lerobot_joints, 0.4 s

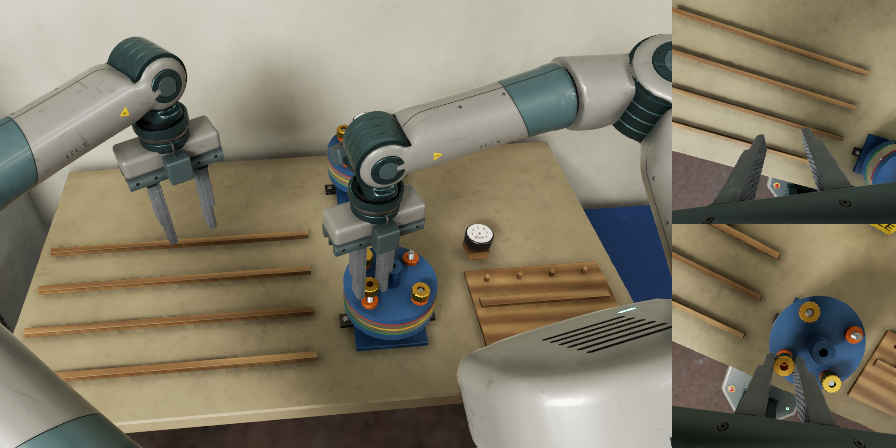R joints 111 12 -97 109 -72 81 -98, 477 44 1001, 0 0 -100, 22 -97 0, 26. L joints 115 49 -100 101 -72 96 -107, 586 297 1062, 0 0 -100, 36 -93 0, 50. Torso joints 640. Camera -33 176 1688, 68 -11 -73, -17 -99 -1
{"right_j1.pos": 111.1, "right_j2.pos": 11.6, "right_j3.pos": -97.2, "right_j4.pos": 109.4, "right_j5.pos": -71.7, "right_j6.pos": 80.7, "right_j7.pos": -98.0, "right_grip.pos": 21, "left_j1.pos": 115.1, "left_j2.pos": 48.7, "left_j3.pos": -100.0, "left_j4.pos": 101.2, "left_j5.pos": -72.2, "left_j6.pos": 95.6, "left_j7.pos": -107.2, "left_grip.pos": 39, "t1.pos": 639.6}

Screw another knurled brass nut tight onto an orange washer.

{"right_j1.pos": 110.8, "right_j2.pos": 11.7, "right_j3.pos": -97.4, "right_j4.pos": 109.7, "right_j5.pos": -72.1, "right_j6.pos": 80.4, "right_j7.pos": -97.7, "right_grip.pos": 11, "left_j1.pos": 115.1, "left_j2.pos": 48.7, "left_j3.pos": -100.0, "left_j4.pos": 101.2, "left_j5.pos": -72.2, "left_j6.pos": 95.6, "left_j7.pos": -107.2, "left_grip.pos": 39, "t1.pos": 639.6}
